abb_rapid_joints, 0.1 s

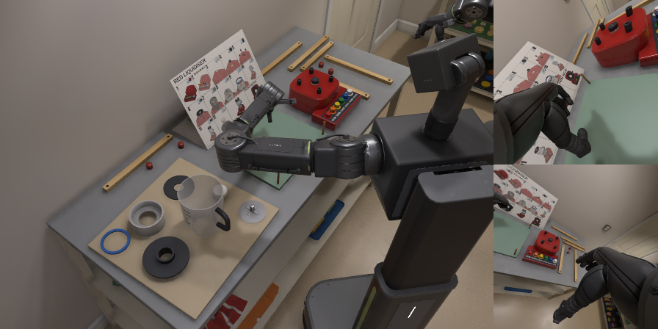R joints 146 52 -110 114 107 -71 41, 449 -154 1286, 0 0 -100, 94 35 0, 81, tips 13 -10 103, 18 89 104, 3 90 105, -11 90 102, -24 88 86. L joints 62 72 -69 110 54 -59 46, 535 332 979, 1 -1 -100, -100 -3 -1, 31, tips 13 -10 91, 13 -69 91, 5 -37 62, -8 -34 55, -18 -33 50. Torso joints 764. Base. Camera -658 556 2051, 67 -8 -74, -13 -99 -1
T_ROB_R: MoveAbsJ [145.7,51.6,-109.8,113.8,106.6,-71.4,41.3], vmax, fine, tool0;
T_ROB_R: g_MoveTo 80.6;
T_ROB_R: Set_thumb [12.5,-10.4,103.3];
T_ROB_R: Set_index [17.7,89.1,104.2];
T_ROB_R: Set_middle [3.3,89.7,105.3];
T_ROB_R: Set_ring [-10.6,90.0,102.2];
T_ROB_R: Set_little [-23.7,87.9,85.7];
T_ROB_L: MoveAbsJ [61.7,71.6,-69.0,109.6,53.8,-58.5,46.2], vmax, fine, tool0;
T_ROB_L: g_MoveTo 30.5;
T_ROB_L: Set_thumb [13.2,-9.5,91.1];
T_ROB_L: Set_index [13.0,-68.6,91.1];
T_ROB_L: Set_middle [5.2,-36.7,62.4];
T_ROB_L: Set_ring [-8.5,-33.8,55.5];
T_ROB_L: Set_little [-17.9,-32.9,50.0];
Set_torso [763.7];
Set_base [0.0,0.0,0.0];

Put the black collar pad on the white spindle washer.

T_ROB_R: Set_thumb [12.5,-10.3,103.3];
T_ROB_R: Set_index [17.8,89.0,104.3];
T_ROB_R: Set_middle [3.3,89.6,105.3];
T_ROB_R: Set_ring [-10.6,89.9,102.2];
T_ROB_L: MoveAbsJ [59.1,77.2,-68.6,112.4,49.9,-61.3,57.7], vmax, fine, tool0;
T_ROB_L: g_MoveTo 30.8;
T_ROB_L: Set_thumb [13.1,-9.5,91.0];
T_ROB_L: Set_index [13.1,-69.0,91.0];
T_ROB_L: Set_middle [5.2,-35.9,62.4];
T_ROB_L: Set_ring [-8.5,-33.9,56.1];
T_ROB_L: Set_little [-17.2,-32.9,50.0];
Set_base [0.0,0.1,0.0];
